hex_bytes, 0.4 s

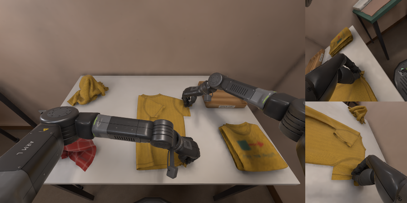R 196 550 501, 0 100 0, -87 0 49, 0, tips 14 41 125, 22 50 126, 2 50 125, -12 47 121, -28 49 109. L 134 550 194, 0 100 0, -100 0 -5, 0, tips 15 -40 125, 22 -52 126, 6 -51 126, -13 -47 122, -28 -49 109. Base. Head 0 42. Camera 1346, 0 72 69, 100 0 0

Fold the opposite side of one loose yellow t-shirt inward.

82D8576CA7F77FB7C2FFF8008008008008008008027F27FE80080080080080080080182C774800800800FFF800800800800800800800800800800800800800800800800800800800800
